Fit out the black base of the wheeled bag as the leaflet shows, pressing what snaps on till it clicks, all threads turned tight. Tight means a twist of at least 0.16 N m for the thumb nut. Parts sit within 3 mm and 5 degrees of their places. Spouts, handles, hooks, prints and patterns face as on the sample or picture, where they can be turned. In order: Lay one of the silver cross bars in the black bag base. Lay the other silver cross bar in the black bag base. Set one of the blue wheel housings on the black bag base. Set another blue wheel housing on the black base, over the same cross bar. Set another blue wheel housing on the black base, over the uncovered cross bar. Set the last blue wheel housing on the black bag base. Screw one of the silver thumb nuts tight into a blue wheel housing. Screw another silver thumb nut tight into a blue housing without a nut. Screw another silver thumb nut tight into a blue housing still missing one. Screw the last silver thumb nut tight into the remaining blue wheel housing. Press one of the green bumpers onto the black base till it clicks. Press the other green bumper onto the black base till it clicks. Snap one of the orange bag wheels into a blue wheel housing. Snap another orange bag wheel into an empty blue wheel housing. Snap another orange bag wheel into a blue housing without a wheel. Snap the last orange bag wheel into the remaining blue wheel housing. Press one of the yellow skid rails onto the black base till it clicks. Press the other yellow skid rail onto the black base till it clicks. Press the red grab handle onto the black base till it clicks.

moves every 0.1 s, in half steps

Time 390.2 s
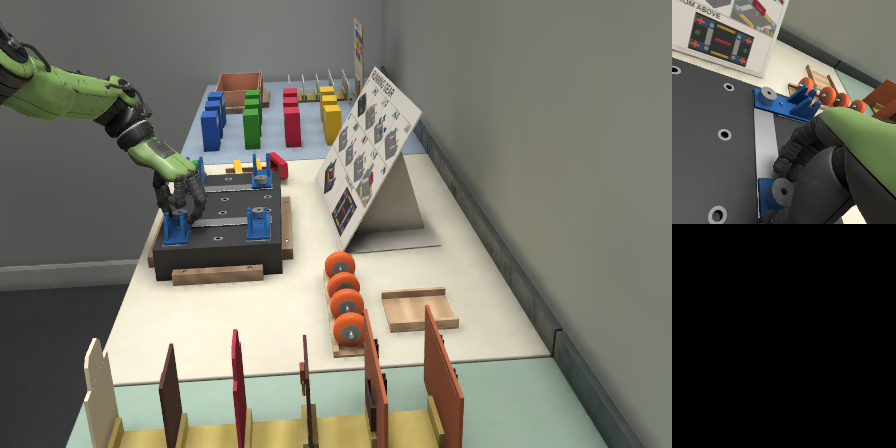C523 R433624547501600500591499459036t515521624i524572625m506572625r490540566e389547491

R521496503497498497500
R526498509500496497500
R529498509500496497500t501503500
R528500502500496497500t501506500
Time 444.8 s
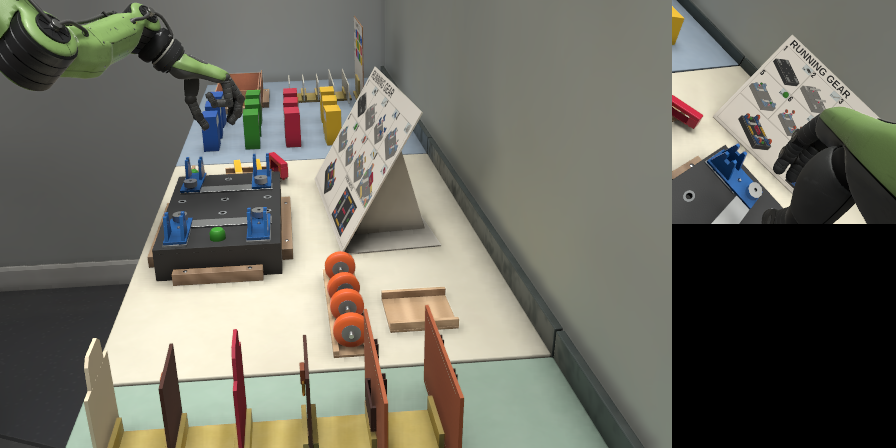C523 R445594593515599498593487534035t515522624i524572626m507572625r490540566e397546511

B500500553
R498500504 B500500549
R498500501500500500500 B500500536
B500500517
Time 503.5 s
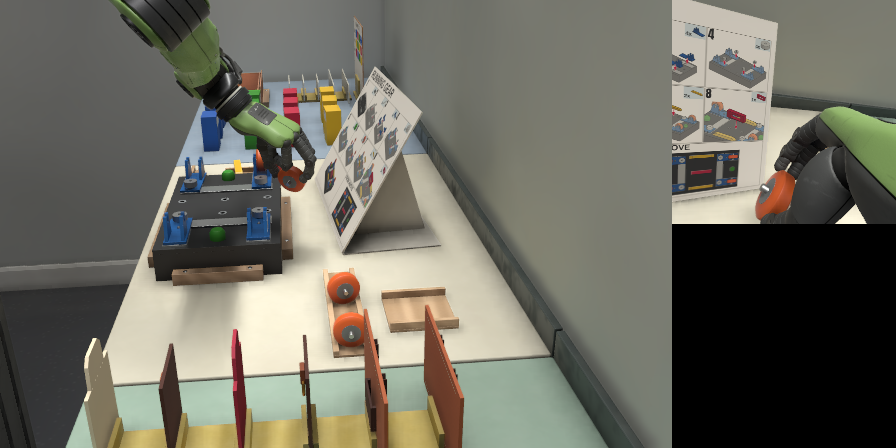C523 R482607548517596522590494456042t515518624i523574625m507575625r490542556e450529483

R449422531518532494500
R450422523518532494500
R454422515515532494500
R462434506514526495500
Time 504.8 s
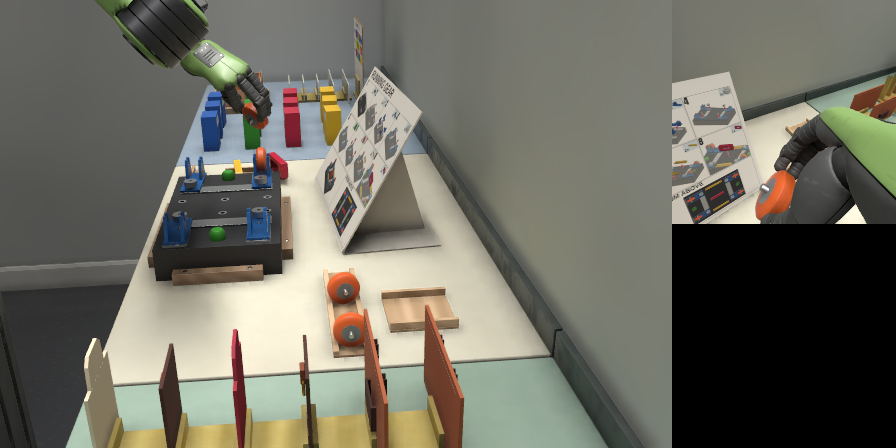C523 R466581557533589532570500428042t515518624i523574625m507575625r490542556e449535490

R500500503 B500500552
B500500556
B500500550
B500500536
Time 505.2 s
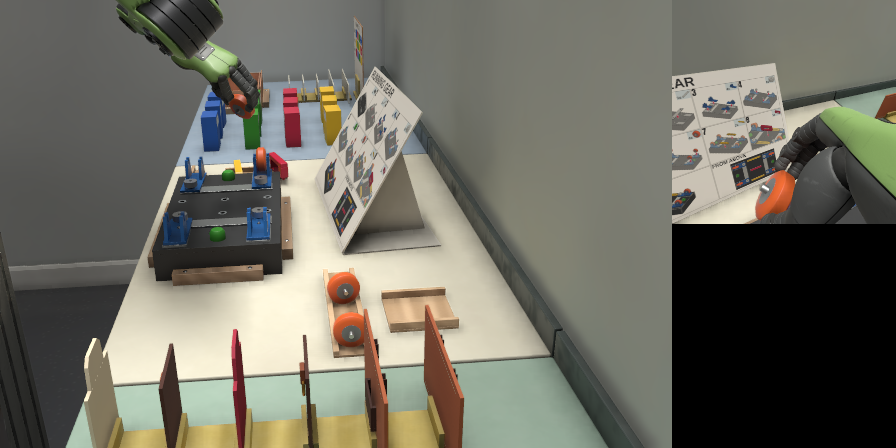C523 R458581576528589537580500440042t515518624i523574625m507575625r490542556e451535506

B499500515
B490500493
B476501475
R500498491 B461501462
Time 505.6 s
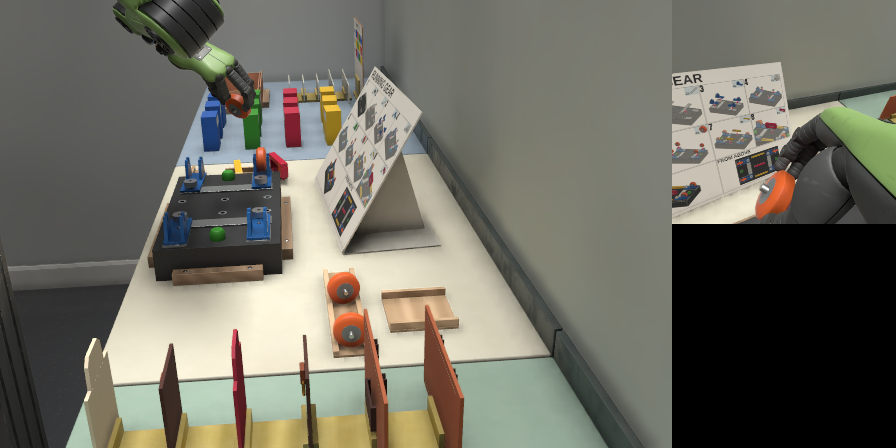C523 R457581576528589537581499441042t515518624i523574625m507575625r490542556e451535502

B453502456
R498496488 B453502456
B463501465
B478501481
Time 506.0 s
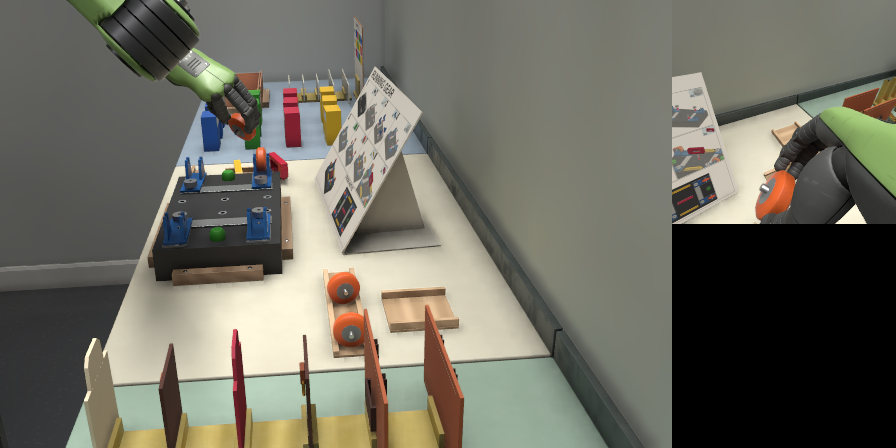C523 R463581536532588534572500430042t515518624i523574625m507575625r490542556e448535470

B493500492
B501500494
B502500493
hold
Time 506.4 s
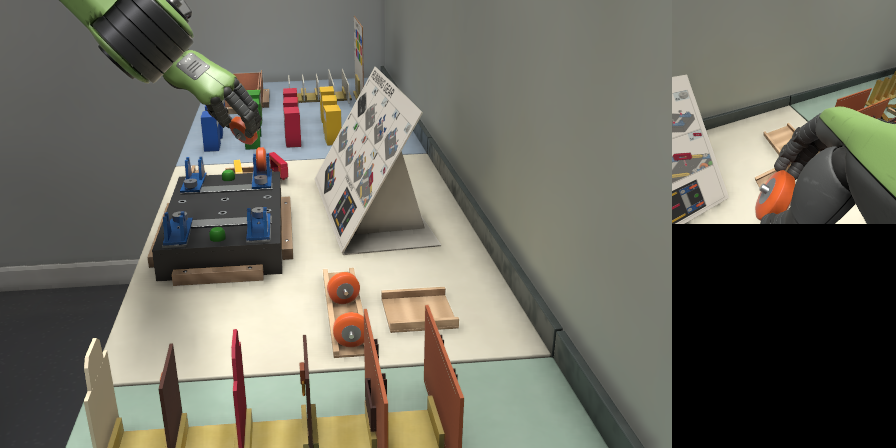C523 R464581535533589532570500429042t515518624i523574625m507575625r490542556e448535466

R498498494500500500500
hold
hold
hold
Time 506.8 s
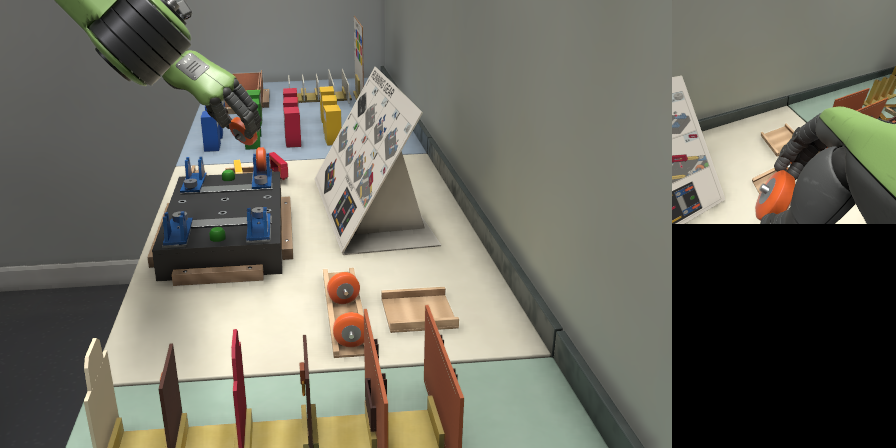C523 R464581533533589532570500429042t515518624i523574625m507575625r490542556e447535466

hold
hold
hold
hold
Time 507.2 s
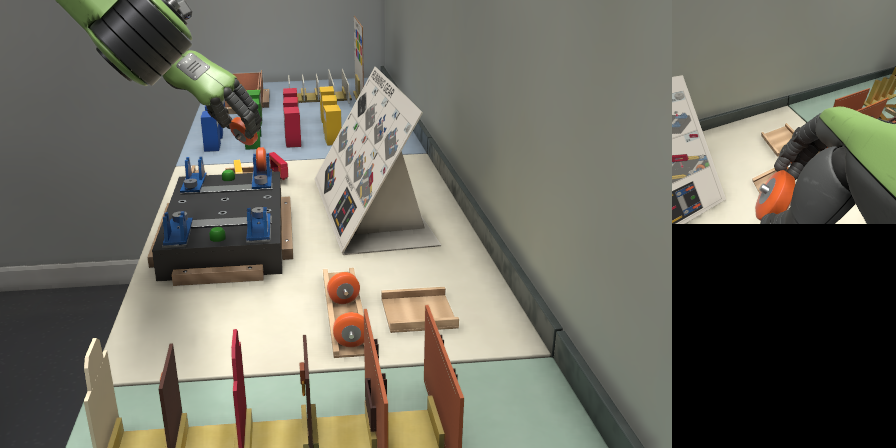C523 R464581533533589532570500429042t515518624i523574625m507575625r490542556e447535466

hold
R505510511503508500500
R512524521505518504500
R516542543510530507500
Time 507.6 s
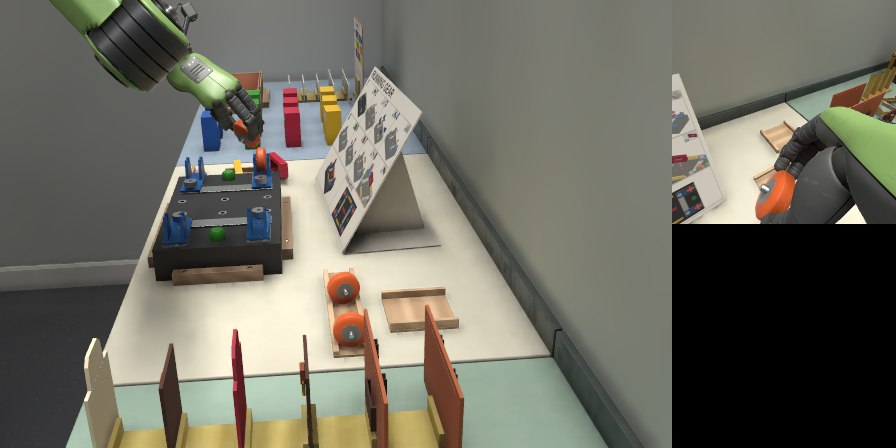C523 R465583535534589532567501426042t515518624i523574625m507575625r490542556e445539468

R515558563514538512500
R503564576514540517500
R489560584512538521500
R474552587511532522500
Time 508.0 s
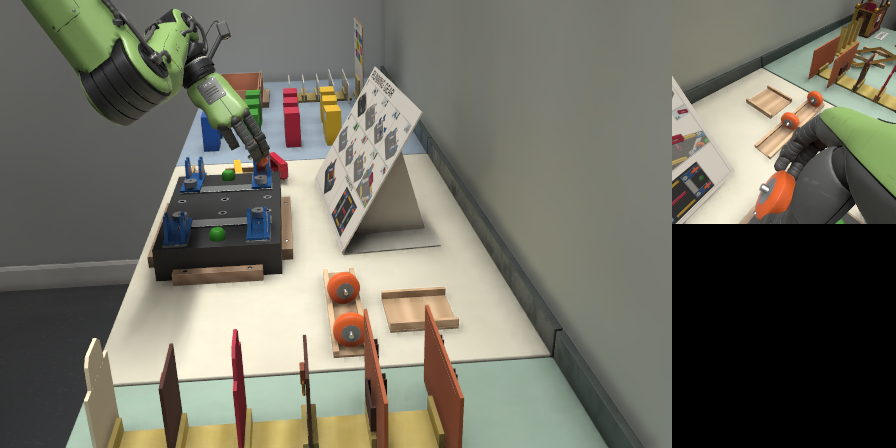C523 R467596550532590530540516410042t515518624i523574625m507575625r490542556e434554487

R464544590509524523500
R455536589508518521500
R449528591506516523500
R444520590505514521500
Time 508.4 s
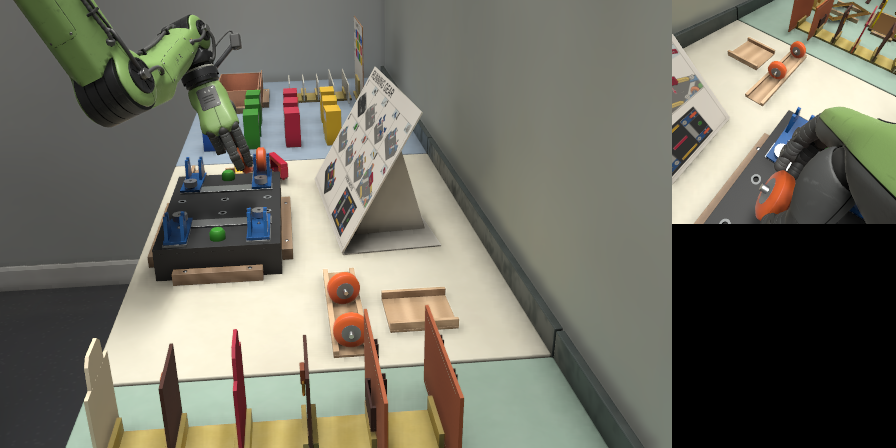C523 R457605570522593531522526406042t515518624i523574625m507575625r490542556e424559509

R441514589505510521500
R437508587504506519500
R434502587504504519500
R432496583501504519500
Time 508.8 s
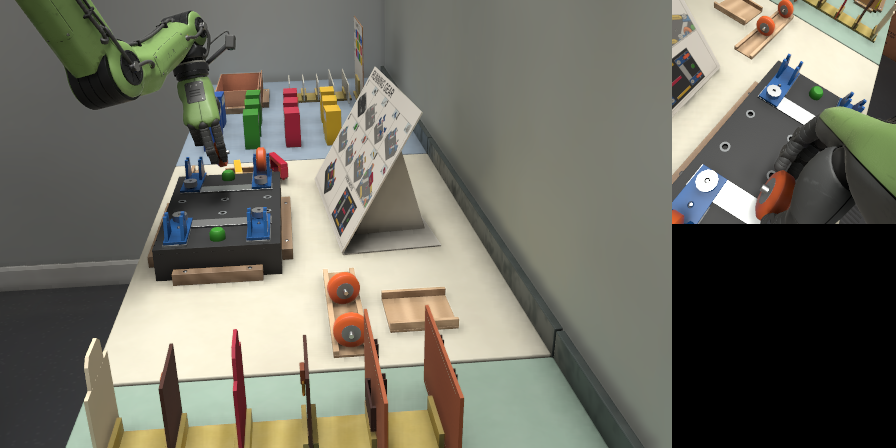C523 R444607588510594532512531406042t515518624i523574625m507575625r490542556e415558528

R432494581500502517500
R436496573497500517500
R444502560493500515500
R467510536491500511500
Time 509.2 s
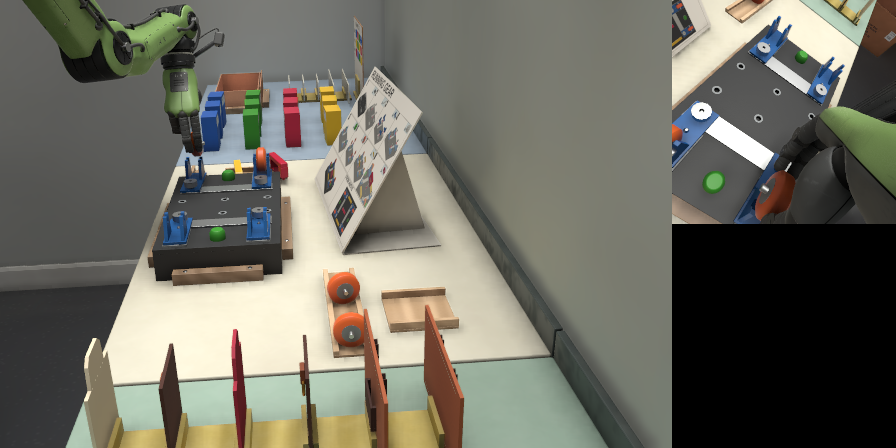C523 R430607604498595530507530405042t515518624i523574625m507575625r490542556e408551544

R489514513492500506500
R498508501494500502500
R499502498
R499500498500500500500
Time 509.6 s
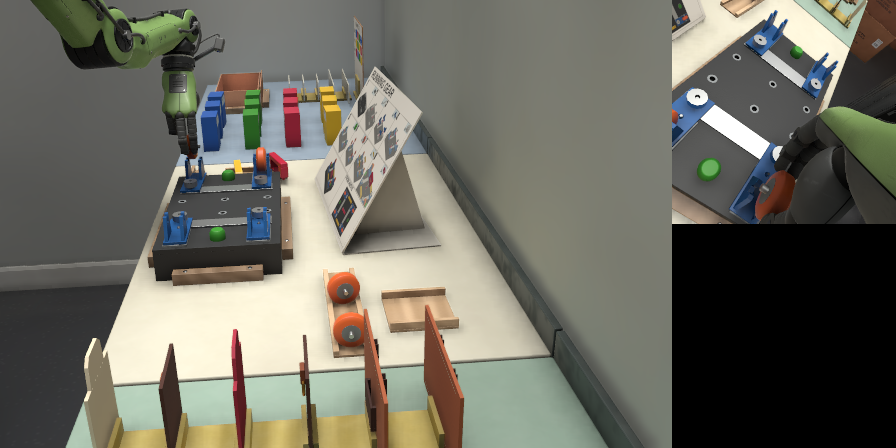C523 R429608605496597525506526404042t515518624i523574625m507575625r490542556e408548549

R499500498
hold
R501500502500502500500
R501502502499504498500
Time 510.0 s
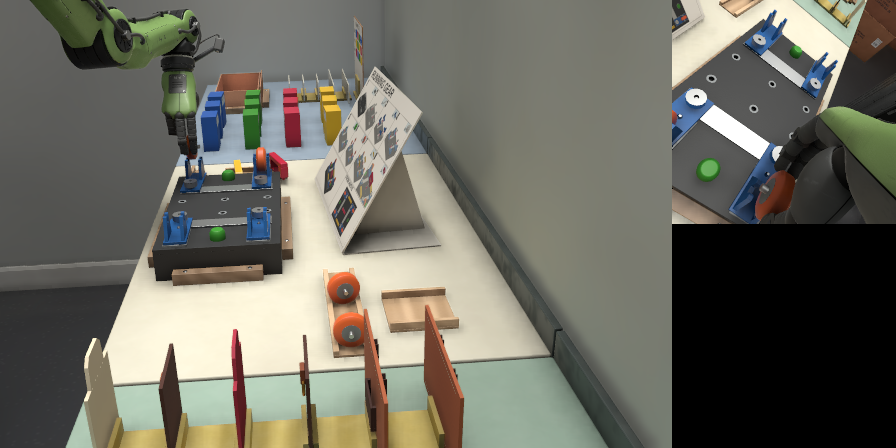C523 R429609605496597525506525403042t515518624i523574625m507575625r490542556e408548549

R500504500499506498500
R500504500499506498500
R500508500
R500512500500502500500
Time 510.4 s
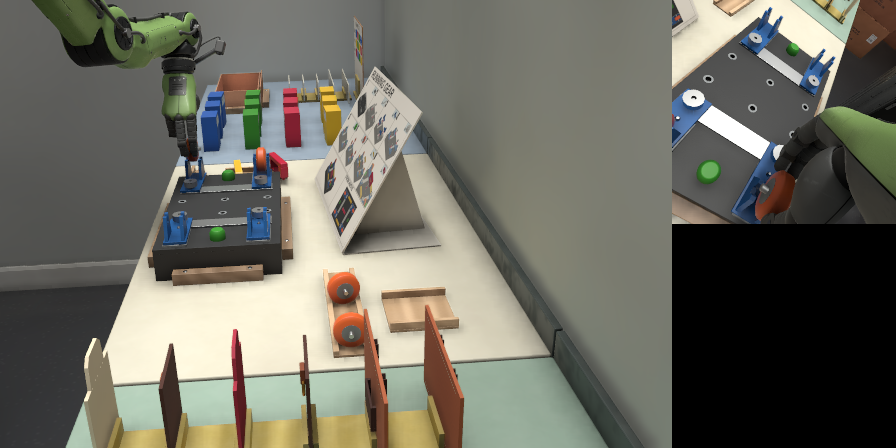C523 R429610605498597525503525403042t515518624i523574625m507575625r490542556e408547550

R500514500
R500514500
R500514500
R500514500
